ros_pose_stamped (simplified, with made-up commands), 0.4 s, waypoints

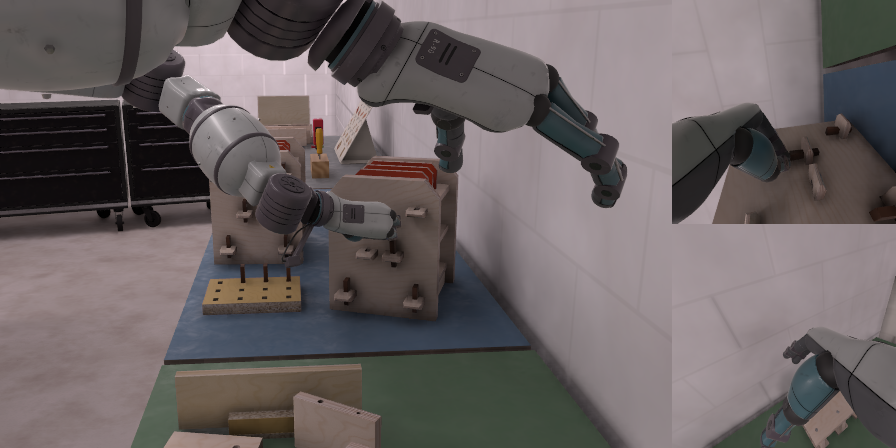R 905 -434 455, 48 51 -72, 73 -69 0, 119, tips 21 -14 152, 34 129 154, 9 130 155. L 890 296 184, 42 80 -43, -91 39 -16, 0, tips 22 -55 151, 25 -69 156, 9 -55 82. Base. Camera 704 -1005 565, 7 96 -26, 100 -7 -1
right_pose: {position: {x: 0.9049, y: -0.4336, z: 0.4548}, orientation: {x: -0.852, y: -0.365, z: -0.344, w: 0.149}}
right_gripper: {position: 0.1190}
right_thumb: {thumb_x: 0.0212, thumb_y: -0.0138, thumb_z: 0.1518}
right_index: {index_x: 0.0336, index_y: 0.1290, index_z: 0.1540}
right_middle: {middle_x: 0.0090, middle_y: 0.1300, middle_z: 0.1546}
left_pose: {position: {x: 0.8902, y: 0.2957, z: 0.1838}, orientation: {x: -0.499, y: 0.684, z: 0.234, w: 0.479}}
left_gripper: {position: 0.0000}
left_thumb: {thumb_x: 0.0217, thumb_y: -0.0554, thumb_z: 0.1511}
left_index: {index_x: 0.0246, index_y: -0.0689, index_z: 0.1559}
left_middle: {middle_x: 0.0087, middle_y: -0.0550, middle_z: 0.0816}
base: {forward: 0.0000, left: 0.0000, turn_left: 0.000}

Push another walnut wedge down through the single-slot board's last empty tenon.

right_pose: {position: {x: 0.9046, y: -0.4332, z: 0.4559}, orientation: {x: -0.852, y: -0.365, z: -0.345, w: 0.149}}
right_thumb: {thumb_x: 0.0212, thumb_y: -0.0137, thumb_z: 0.1521}
right_index: {index_x: 0.0336, index_y: 0.1296, index_z: 0.1540}
right_middle: {middle_x: 0.0089, middle_y: 0.1302, middle_z: 0.1546}
left_pose: {position: {x: 0.8270, y: 0.2865, z: 0.1889}, orientation: {x: -0.531, y: 0.665, z: 0.254, w: 0.460}}
left_gripper: {position: 0.0095}
left_thumb: {thumb_x: 0.0210, thumb_y: -0.0373, thumb_z: 0.1521}
left_index: {index_x: 0.0231, index_y: -0.0795, index_z: 0.1556}
left_middle: {middle_x: 0.0087, middle_y: -0.0544, middle_z: 0.0927}
base: {forward: 0.0001, left: 0.0001, turn_left: 0.000}
